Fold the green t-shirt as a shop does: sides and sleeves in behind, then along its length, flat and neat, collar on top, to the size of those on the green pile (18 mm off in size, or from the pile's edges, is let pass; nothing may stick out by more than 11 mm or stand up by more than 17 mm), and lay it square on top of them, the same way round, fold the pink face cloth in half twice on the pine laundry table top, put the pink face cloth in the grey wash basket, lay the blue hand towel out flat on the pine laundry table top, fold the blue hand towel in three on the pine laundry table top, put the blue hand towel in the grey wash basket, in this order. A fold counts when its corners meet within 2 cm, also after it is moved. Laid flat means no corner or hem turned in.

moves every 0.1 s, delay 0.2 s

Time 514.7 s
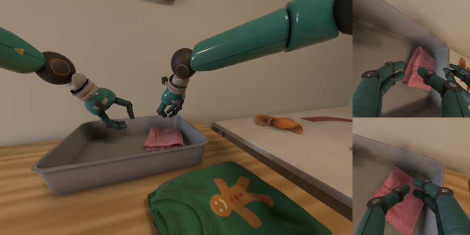C517 R491537372475576560582483555004t500489645i512510647m488510646e568475300 L453538361542572555577440520024t500521646i512480647m488480647e397468267 E491517

L502502496504516508500
L502502497505516508500
L503502497505516508500
L503503496506516507500
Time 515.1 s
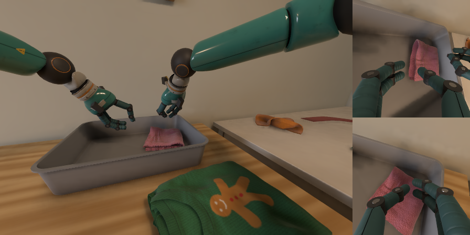C517 R491537373475576561582483555004t500489645i512510647m488510646e568475300 L454539359545574550586450497024t500521646i512480647m488480647e396472266 E491517

L503503496507515506500
L503502497507515505500
L504502497507516505500
L504503496507516505500
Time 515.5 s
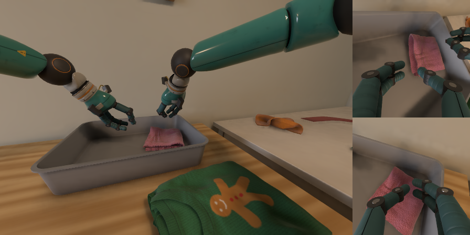C517 R491537373475576561582483555004t500489645i512510647m488510646e568475300 L455540357550574545587461469024t500521646i512480647m488480647e396476266 E491517

L505503497507516505500
L505503497507516505500
L506503497507515505500
L507503498507515505500
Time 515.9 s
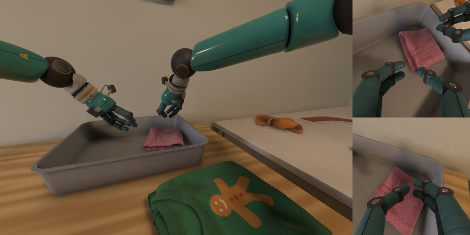C517 R491537373475576561582483555004t500489645i512510647m488510646e568475300 L457541355554574541580471448024t500521646i512480647m488480647e396480266 E491517

L507504498507516505500
L507505499507516505500
L508505499507516505500
L509506500507515505500
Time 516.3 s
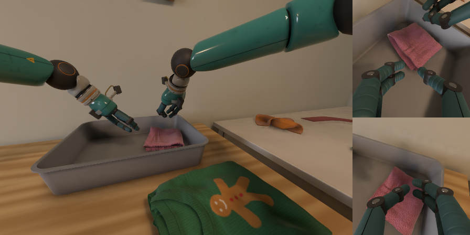C517 R491537373475576561582483555004t500489645i512510647m488510646e568475300 L461543354557574535565485425024t500521646i512480647m488480647e398484267 E491517

L509506501507515505500
L509507501507515505500
L508507501506513505500
L508507502505510504500
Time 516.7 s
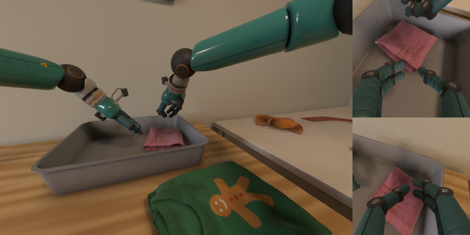C517 R491537373475576561582483555004t500489645i512510647m488510646e568475300 L464546355559575530549496413024t500521646i512480647m488480647e403487269 E491517

L508507503504508503500
L509512503
L510516503
L509515503500500500500
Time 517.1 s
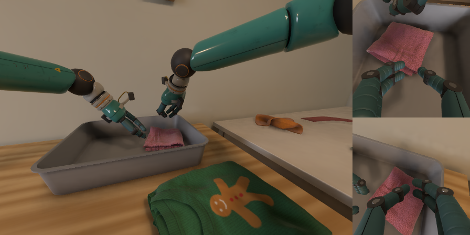C517 R491537373475576561582483555004t500489645i512510647m488510646e568475300 L468551356559576527538503408024t500521646i512480647m488480647e408490271 E491517

L507512503
L504507501
L502502500
hold
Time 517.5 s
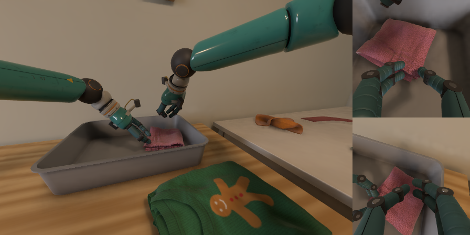C517 R491537372475576561582483555004t500489645i512510647m488510646e568475300 L471555356559576527538503408024t500521646i512480647m488480647e412493273 E491517

hold
L500501500
L499502501
L499504501
L499505500
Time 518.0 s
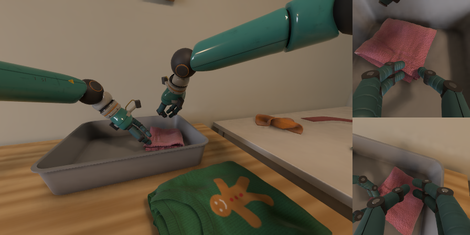C517 R491537373475576561582483555004t500489645i512510647m488510646e568475300 L471555357559576527538503408024t500521646i512480647m488480647e412494273 E491517

L499505500
L500505500
L500505500
L500505500
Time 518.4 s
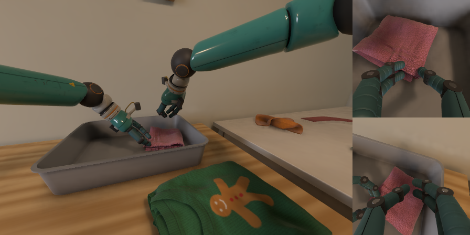C517 R491537373475576561582483555004t500489645i512510647m488510646e568475300 L471558357559576527538503408024t500521646i512480647m488480647e413495273 E491517

L500504500
L500503500
L500502500
hold
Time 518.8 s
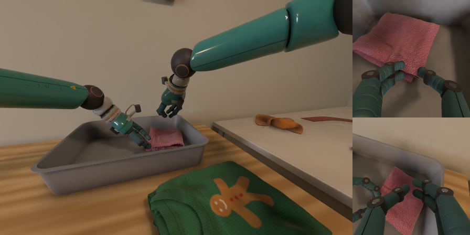C517 R491537373475576561582483555004t500489645i512510647m488510646e568475300 L471559357559576527538503408023t500521646i512480647m488480647e413496272 E491517

hold
Lt500501500m500503501
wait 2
Lm500503500
Lm500504500
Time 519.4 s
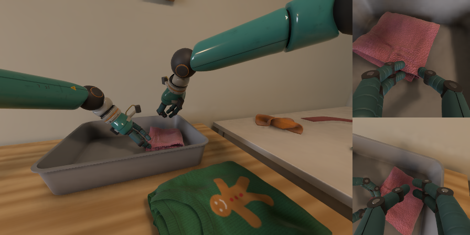C517 R491537373475576561582483555004t500489645i512510647m488510646e568475300 L471559357559576527538503408023t500521645i512480647m488482648e413496272 E491517

Lm500504500
Lm500504500
Lm500505499
Lm500505499
Lm500505499
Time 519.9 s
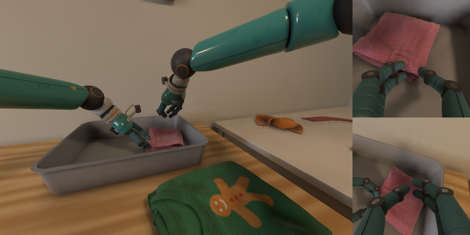C517 R491537372475576561582483555004t500489645i512510647m488510646e568475300 L471559357559576527538503408021t500521645i512480647m488486648e413496272 E491517

Lm500505499
hold
hold
hold
